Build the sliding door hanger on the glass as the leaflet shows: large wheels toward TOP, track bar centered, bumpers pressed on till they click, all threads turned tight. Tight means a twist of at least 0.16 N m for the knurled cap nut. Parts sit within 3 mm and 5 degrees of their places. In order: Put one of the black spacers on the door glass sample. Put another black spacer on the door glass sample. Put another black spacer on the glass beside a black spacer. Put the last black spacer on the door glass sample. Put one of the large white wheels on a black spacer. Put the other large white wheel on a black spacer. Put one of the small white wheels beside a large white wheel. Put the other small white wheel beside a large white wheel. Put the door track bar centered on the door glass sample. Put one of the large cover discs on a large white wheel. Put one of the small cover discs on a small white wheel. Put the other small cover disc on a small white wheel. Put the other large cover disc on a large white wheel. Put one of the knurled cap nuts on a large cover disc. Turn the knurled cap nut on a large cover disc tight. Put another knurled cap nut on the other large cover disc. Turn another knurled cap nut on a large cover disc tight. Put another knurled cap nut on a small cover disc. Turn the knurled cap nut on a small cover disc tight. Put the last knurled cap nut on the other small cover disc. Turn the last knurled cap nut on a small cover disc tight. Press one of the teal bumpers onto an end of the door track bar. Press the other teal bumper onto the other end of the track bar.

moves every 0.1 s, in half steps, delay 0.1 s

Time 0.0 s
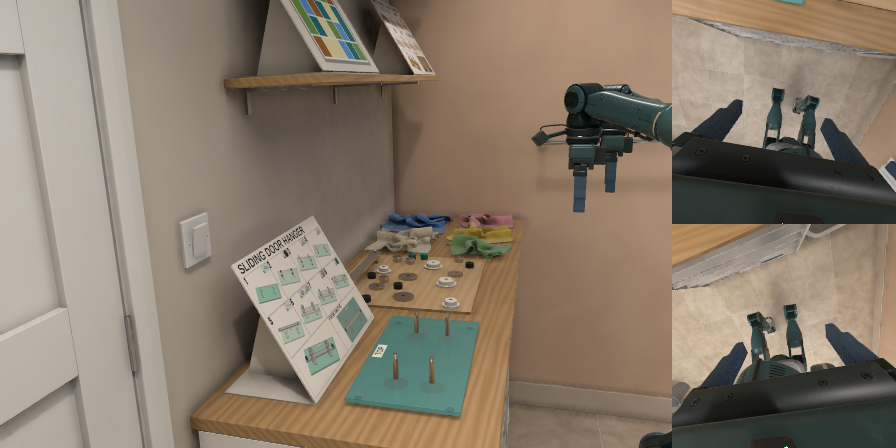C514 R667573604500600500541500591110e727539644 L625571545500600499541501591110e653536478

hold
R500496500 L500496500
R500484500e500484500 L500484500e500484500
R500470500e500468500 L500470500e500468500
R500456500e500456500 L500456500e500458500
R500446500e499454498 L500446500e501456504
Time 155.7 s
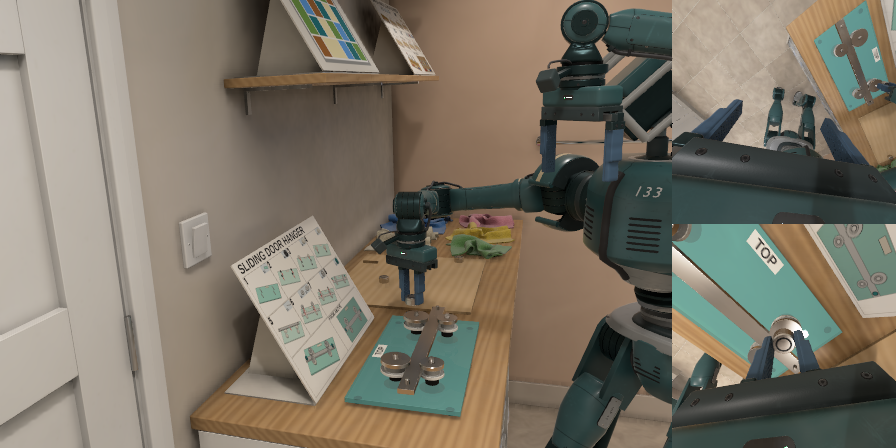C514 R537624555500600500434500575029e563581624 L590542466501600500461501592110e658506441

R508510509
R511516512
R511518512500498500500
R508518509
R505518503500500500500
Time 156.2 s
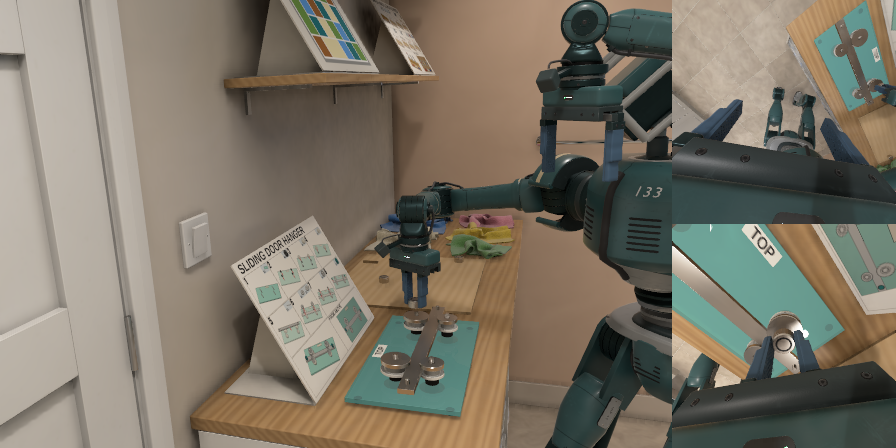C514 R539627557500600500434500575029e565582626 L590542466501600500461501592110e658506441

R502516502
R500514500
R500510500
hold
hold
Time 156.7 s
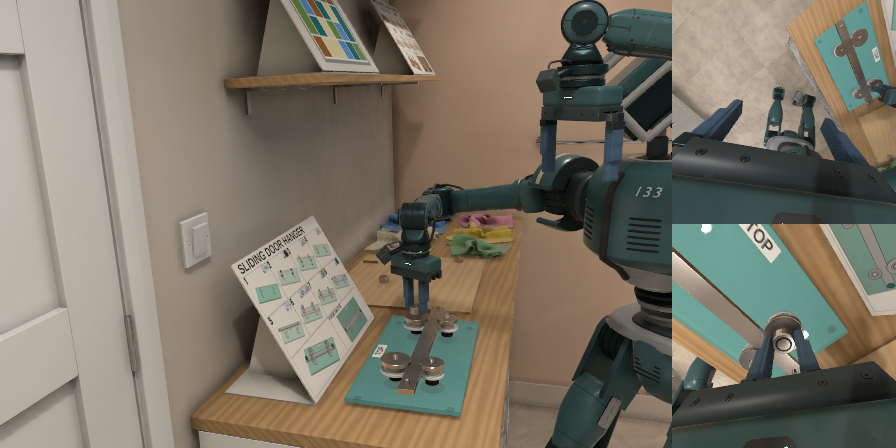C514 R539631558500600500434500575029e566583627 L590542466501600500461501592110e658506441

R500504500500510500500
R500504500500528500500
R500504502502562498500
R500504502502592498500
R500504502500608498500
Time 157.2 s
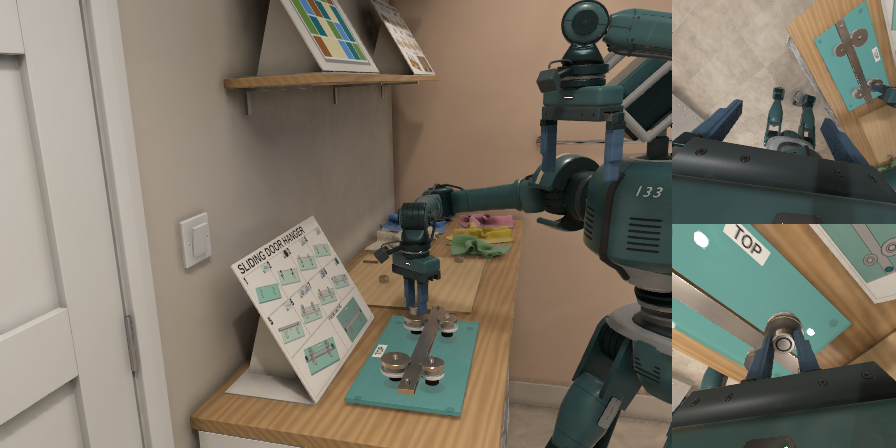C514 R539631558500600500459500591029e566583627 L591542466501600500461501592110e658506441

R500504502500612498500
R500504502500614498500
R500504502500612498500
R500504502500614498500
R500504502500614498500e500498500
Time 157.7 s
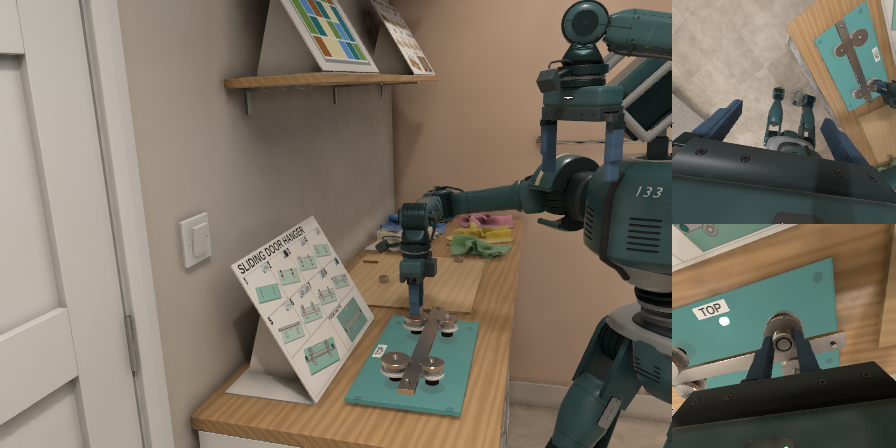C514 R539631558500600500546500589029e566585627 L591542466501600500461501592110e658506441

R500504502500614498500
R501504504500612498500
R501504504502612498500
R501504504502612498500
R503502504499614496500
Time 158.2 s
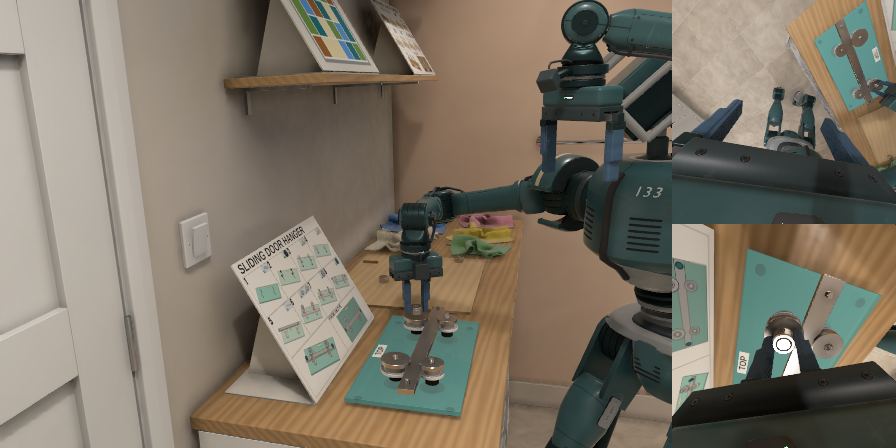C514 R539631557499600500600501509029e566585627 L590542466501600500461501592110e658506441

R503502504499614496500
R503502504501612496500
R503502504501614496500
R503502504501614496500
R503502504499612496500
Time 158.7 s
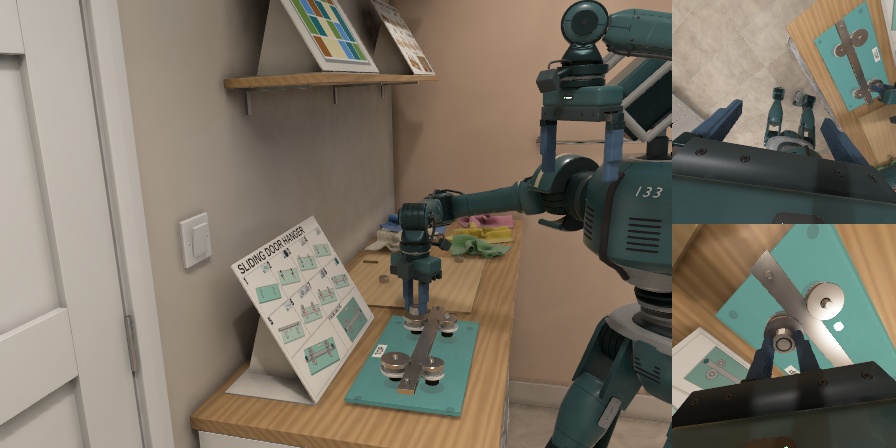C514 R539631558499600500561501420029e566587626 L590542466501600500461501592110e658506441

R503502504499612496500
R502502502500612498500
R502502502500612498500
R502502502499614496500e500498500
R502502502499614496500
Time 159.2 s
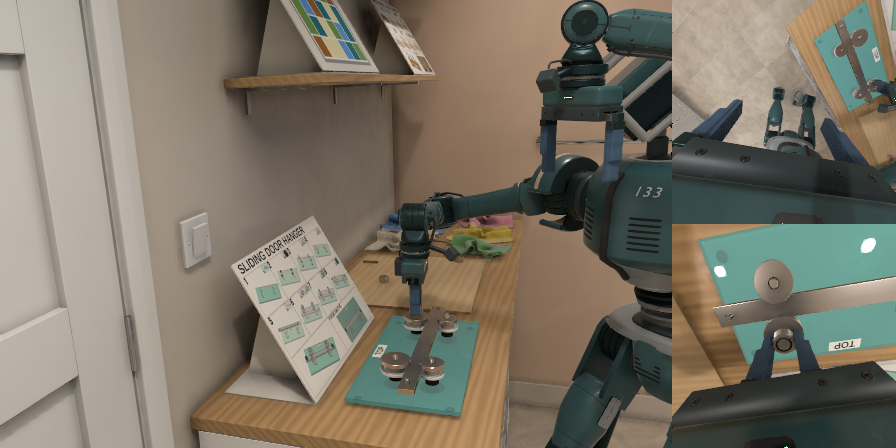C514 R539631558499600501456500410029e566588626 L590542466501600500461501592110e658506441

R502502502500612498500
R502502502500612498500
R502502502500602498510
R502500502500552498509
R502496500500494500500
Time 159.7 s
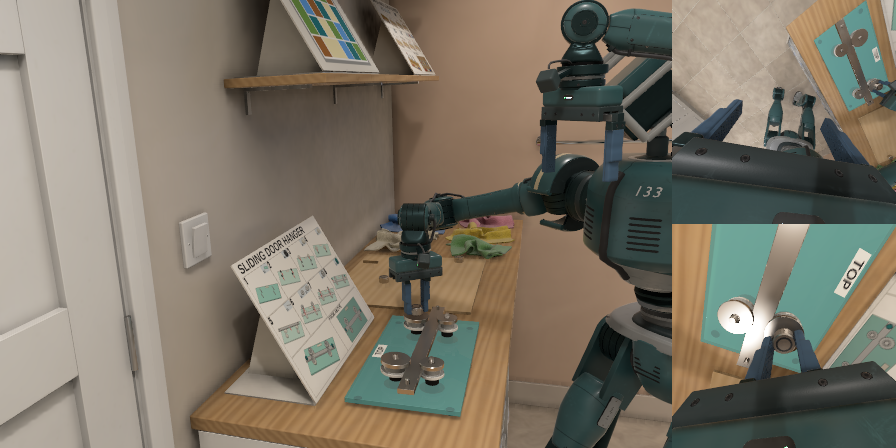C514 R539631558500600500402500478035e567589626 L590542466501600500461501592110e658506441

R500496500500440500500
R500498500500404500500
R500500500500388500500
R500500500500384502500
R500500500500384502500
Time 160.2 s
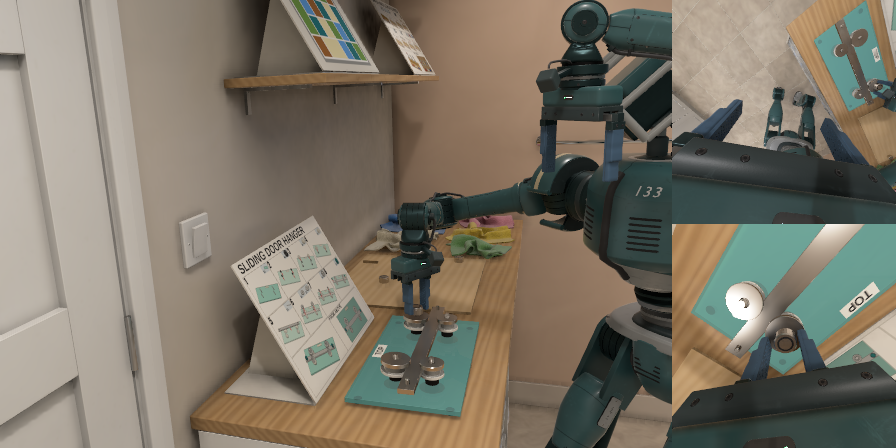C514 R539631558500600500427501432038e566589626 L590542466501600500461501592110e658506441

R500500500500384502500
R500500500500384500500
R500500500498384500500
R500500500498384500500
R500500500500386502500
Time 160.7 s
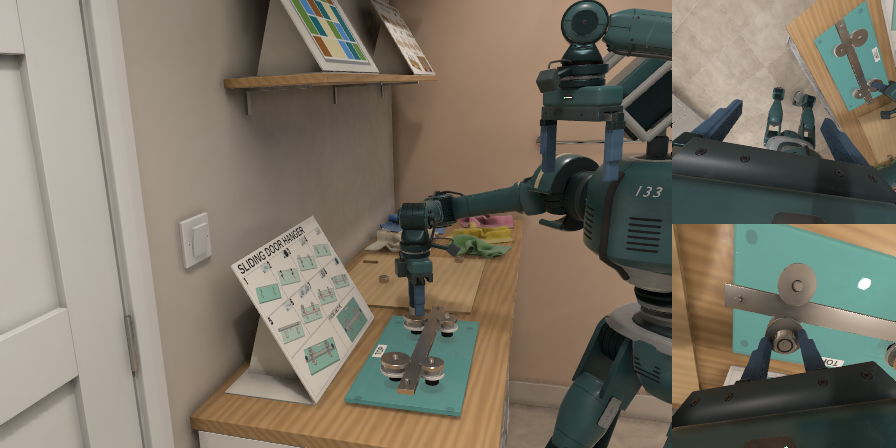C514 R539631558500600500522500403038e566588626 L590542466501600500461501592110e658506441

R500500500500386502500
R500500498500384502500
R500500500498384500500e498486500
R500500500500384500500
R498500500500386502500
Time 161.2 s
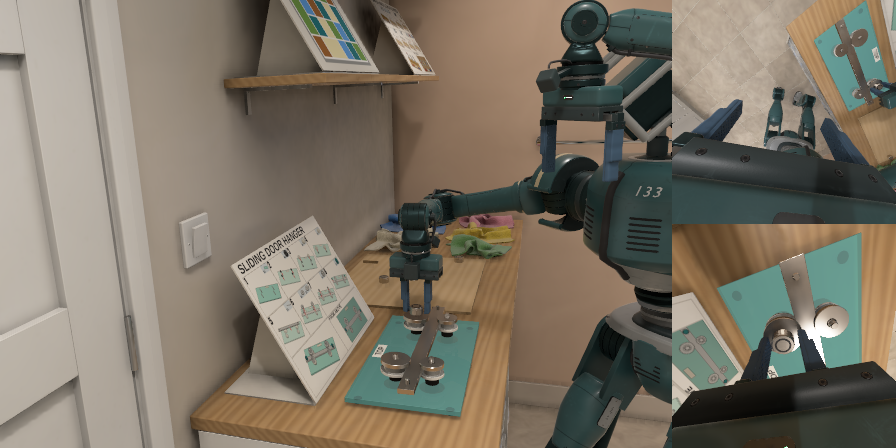C514 R539631558500600500598500480038e566585627 L590542466501600500461501592110e658506441

R500500500498384502500
R500500500498384500500
R500500500500384500500
R500500500500386502500
R500500500500384502500
